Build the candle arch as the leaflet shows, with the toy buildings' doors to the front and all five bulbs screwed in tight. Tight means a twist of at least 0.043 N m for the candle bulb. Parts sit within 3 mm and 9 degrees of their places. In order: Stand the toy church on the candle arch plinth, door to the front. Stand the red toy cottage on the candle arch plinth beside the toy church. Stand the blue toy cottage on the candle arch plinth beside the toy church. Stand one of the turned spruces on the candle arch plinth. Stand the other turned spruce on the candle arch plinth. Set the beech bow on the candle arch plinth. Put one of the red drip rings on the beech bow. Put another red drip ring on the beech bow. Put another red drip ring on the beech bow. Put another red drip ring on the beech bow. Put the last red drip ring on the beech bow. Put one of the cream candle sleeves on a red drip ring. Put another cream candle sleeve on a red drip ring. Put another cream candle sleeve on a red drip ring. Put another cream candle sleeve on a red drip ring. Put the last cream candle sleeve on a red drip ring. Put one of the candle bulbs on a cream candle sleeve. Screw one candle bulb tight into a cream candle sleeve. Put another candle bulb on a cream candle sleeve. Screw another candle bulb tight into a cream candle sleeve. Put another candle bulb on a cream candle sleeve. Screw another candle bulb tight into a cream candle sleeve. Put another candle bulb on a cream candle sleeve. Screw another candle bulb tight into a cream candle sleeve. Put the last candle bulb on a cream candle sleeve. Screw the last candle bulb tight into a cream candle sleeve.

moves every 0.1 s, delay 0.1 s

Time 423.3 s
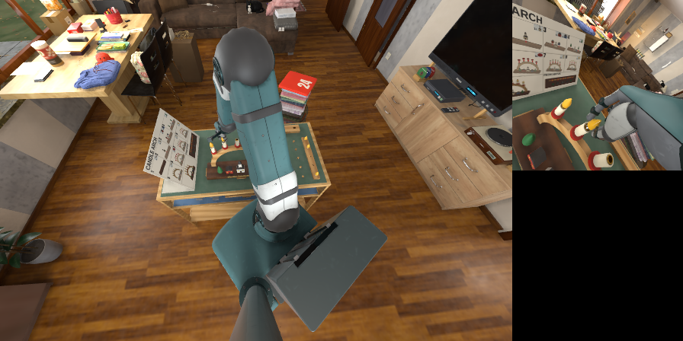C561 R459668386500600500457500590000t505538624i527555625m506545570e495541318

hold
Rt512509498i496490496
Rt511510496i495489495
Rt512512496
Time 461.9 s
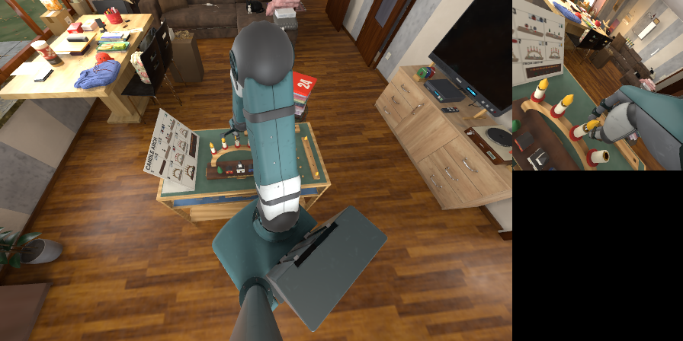C561 R476666387500600500470500595001t509534625i523557626m507544570e502539316

Ri496488494
hold
Rt507516494
Rt502500499i499502500
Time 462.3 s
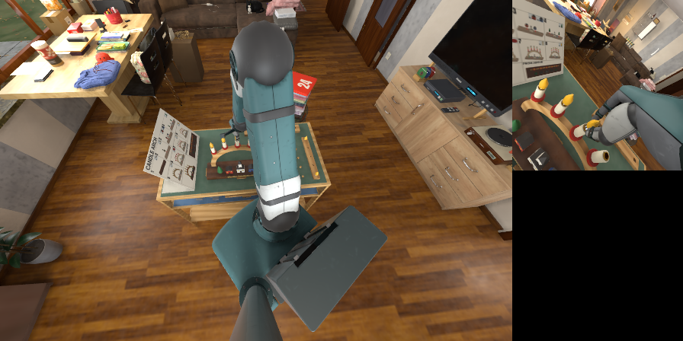C561 R476666387500600500470500595004t515532625i516559625m507544570e502539316

Rt501497499i499505500
Rt500496499
Rt497498500i503503500
Rt491500500i508500500
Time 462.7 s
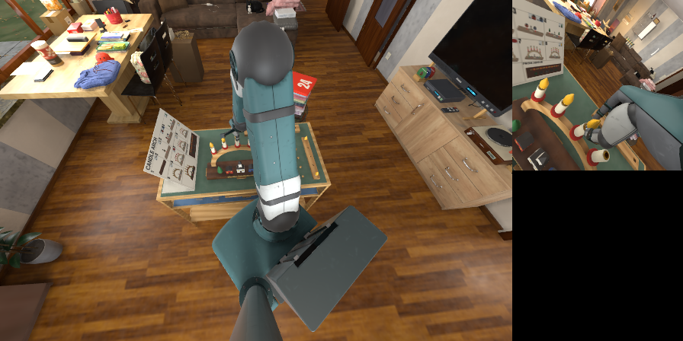C561 R476666387500600500470500595010t516529623i515563625m507544570e502539316

Rt487504500i511496500
Rt488506500i510494500
Rt496508500i504493499
Rt505511499i498490498
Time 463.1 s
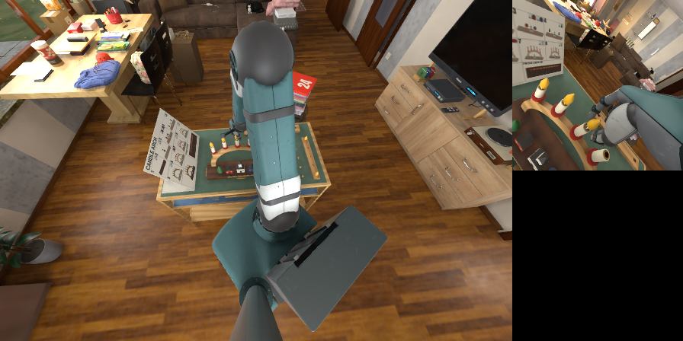C561 R476666387500600500470500595004t502533624i528559625m507544570e502539316

Rt511513498i494487496
Rt512508499
hold
Rt511508498i496490496
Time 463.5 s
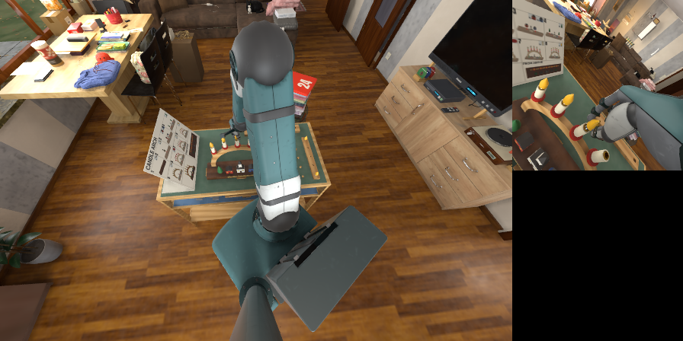C561 R476666387500600500470500595000t506537624i525555625m507544570e502539316

Rt511509497i495490496
Rt511511496i495489495
Ri495489495
Rt510514495i496488495
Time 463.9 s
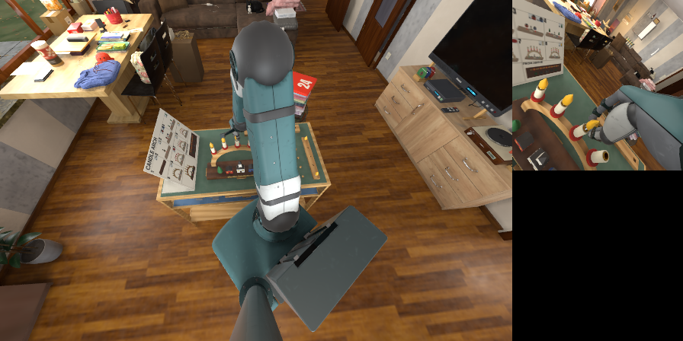C561 R476666387500600500470500595002t510534624i522557625m507544570e502539316

hold
Rt508516494
Rt503501499i498501500
Rt502498499i498504500
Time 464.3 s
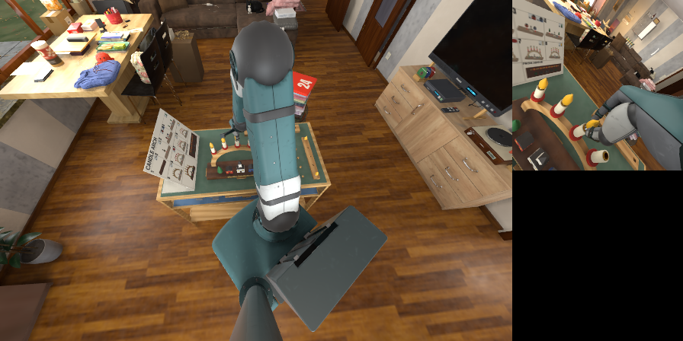C561 R476666387500600500470500595004t515532624i517558625m507544570e502539316

Rt502496500i499505500
Rt499497500i501504500
Rt493499500i506501500
Rt488503500i510498500
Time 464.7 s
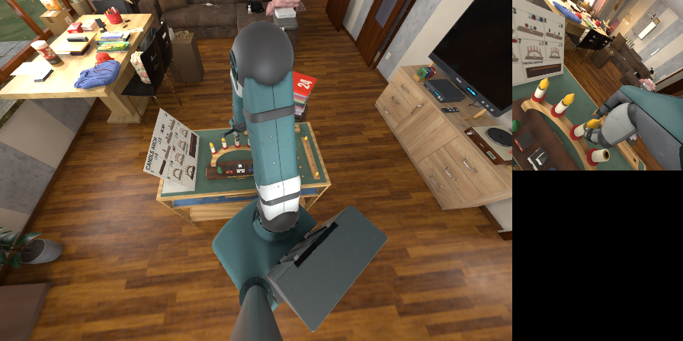C561 R476666387500600500470500595011t515528624i516564625m507544570e502539316

Rt487506500i511495500
Rt493507499i507494499
Rt501510499i500491498
Rt509513498i495487496
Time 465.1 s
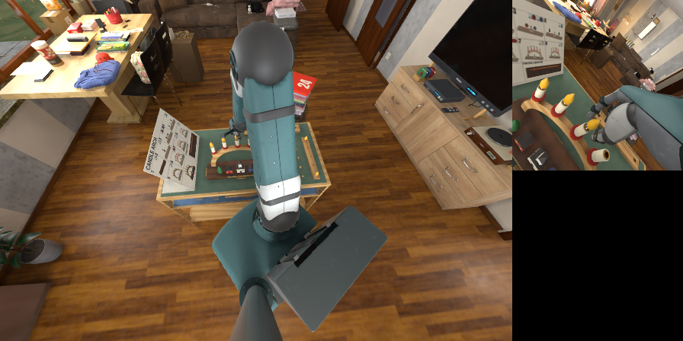C561 R476666387500600500470500595002t502534624i528558625m507544570e502539316

Rt511513498i494486496
Rt511507499i495491497
Rt511508498
Ri495490496
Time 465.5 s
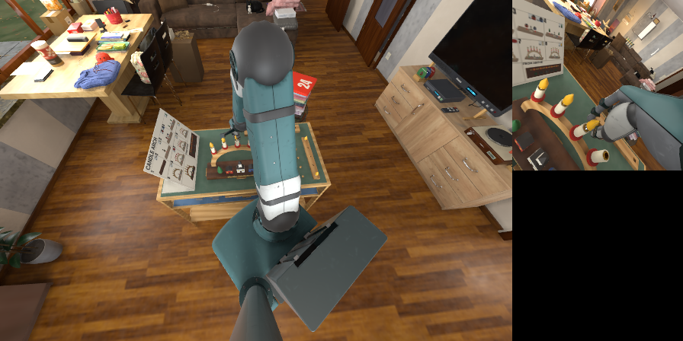C561 R476666387500600500470500595000t506537624i525555625m507544570e502539316

Rt511510496
Rt512512496i496489495
Rt511513495i496489494
Rt510514495
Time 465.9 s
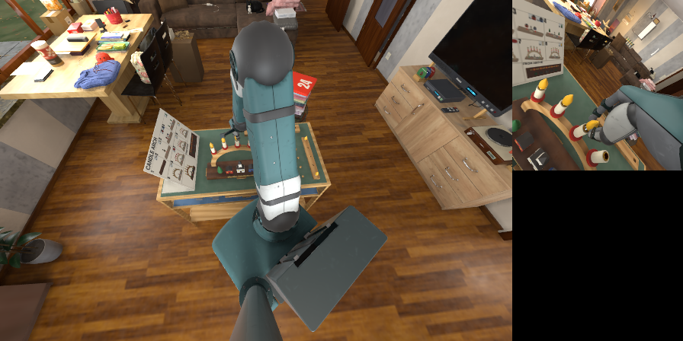C561 R476666387500600500470500595003t510533624i521557626m507544570e502539316

R500501501t508515494i498487495
Rt507516495
Rt502499499i498502500
Rt501496500i499505500
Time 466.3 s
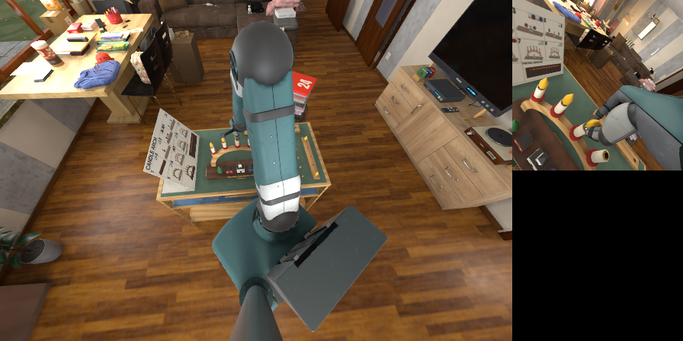C561 R476666387500600500470500595004t516533624i516559625m507544570e502539316

Rt500496500
Rt496498500i504503500
Rt490501500i509499500
Rt487505500i512495500
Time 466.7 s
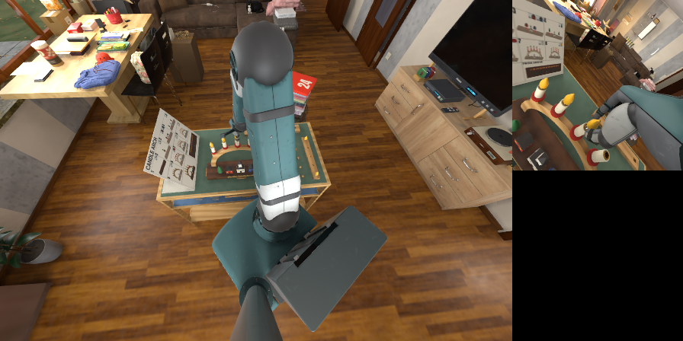C561 R476666387500600500470500595010t514529624i518564625m507544570e502539316

Rt490507500i509494500
Rt498508499i503492499
Rt506511498i496489497
Rt510513498i493486496
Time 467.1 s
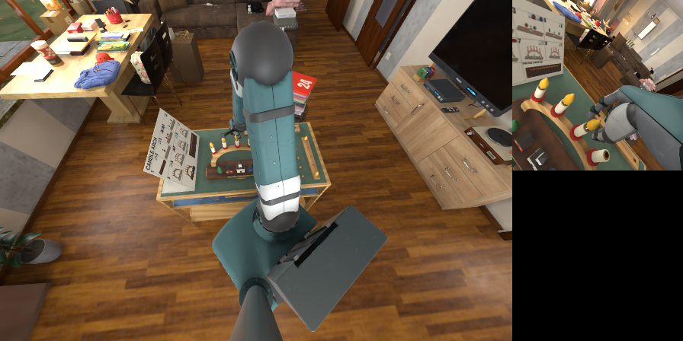C561 R476666387500600500470500595000t504536624i528556625m507544570e502539316

Rt511508499i494490497
Rt511508499i496491497
Rt511508498i496491496
Rt511510497i496490495
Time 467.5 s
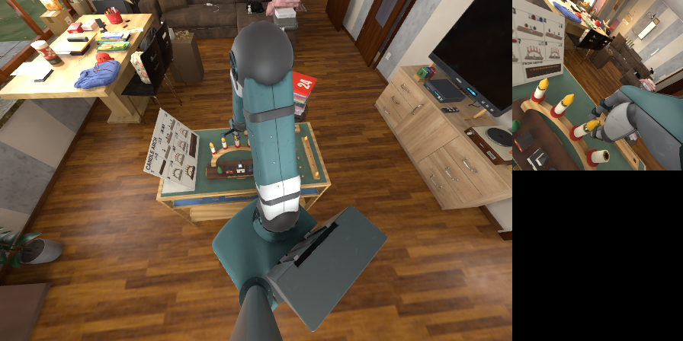C561 R476666387500600500470500595000t506536624i524556626m507544570e502539316

Rt511511496
Rt511512495i496488494
Rt510513495
Rt509515495i498487495
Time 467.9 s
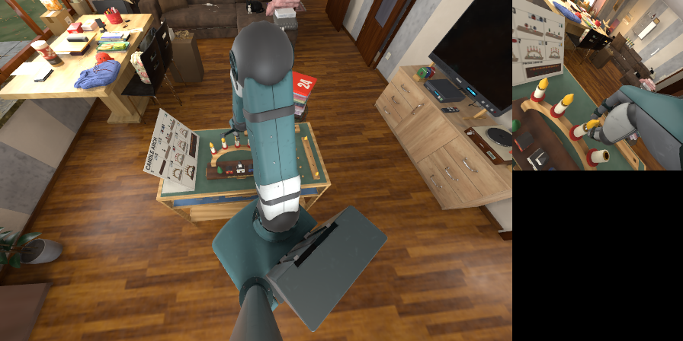C561 R476666387500600500470500595003t512533624i519559625m507544570e502539316

hold
Rt502500499i499501500
Rt501497499i499504500
Rt501496499i499505500
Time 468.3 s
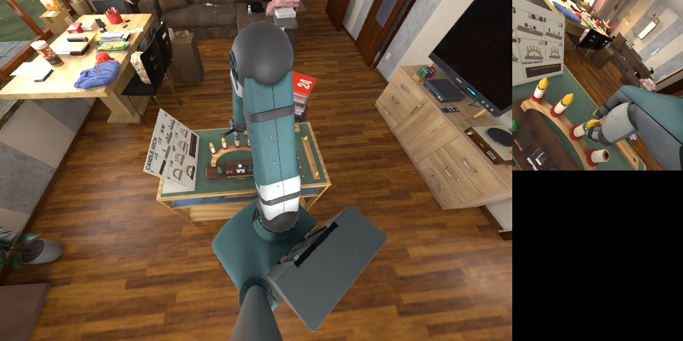C561 R476666387500600500470500595006t516531624i516560625m507544570e502539316

Rt498497500i502503500
R500500499t492499500i507500500
Rt488503500i511497500
R500500500t488506500i511494500
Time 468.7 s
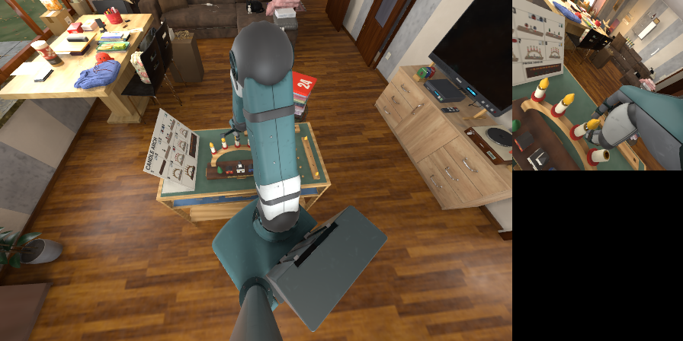C561 R476666387500600500470500595010t511529624i520563625m507544570e502539316

Rt494508500i505493499
Rt503510499i499490498
Rt509513498i494487496
Rt510512498i494487496
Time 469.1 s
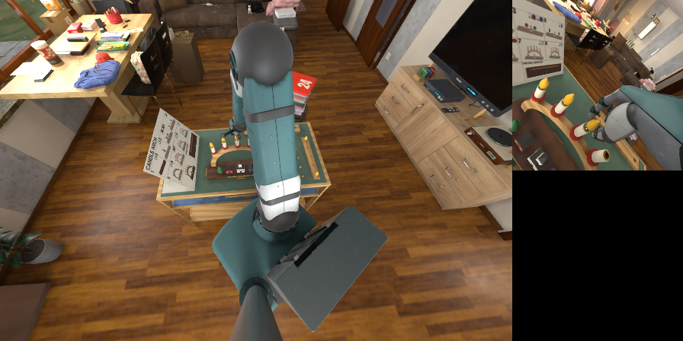C561 R476666387500600500470500595000t505537624i527555625m507544570e502539316

Rt511508499i495491497
Rt511508498i495491496
R501501500t511509497
Rt511510496i495490495
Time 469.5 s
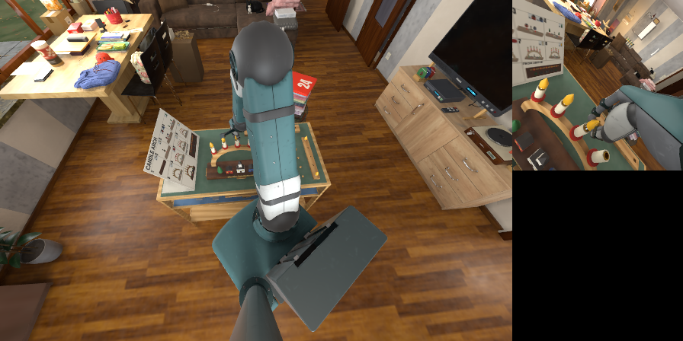C561 R476666387500600500470500595000t507536624i524556625m507544570e502539316

Rt511512496
Rt511513496i496488495
Rt510514495
hold
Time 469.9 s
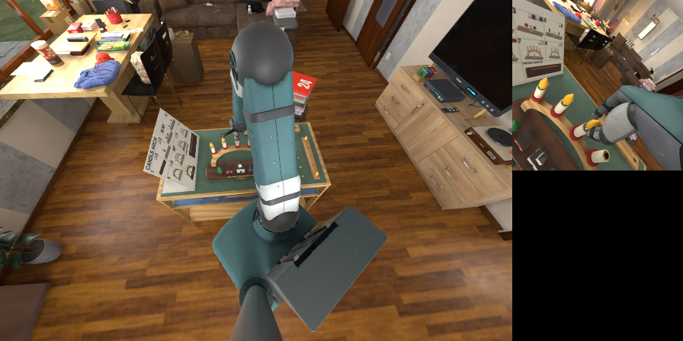C561 R476666387500600500470500595004t513533625i518559625m507544570e502539316

hold
Rt501498499i499503500
Rt500496499i498506500
R499500500t499496500i499505500
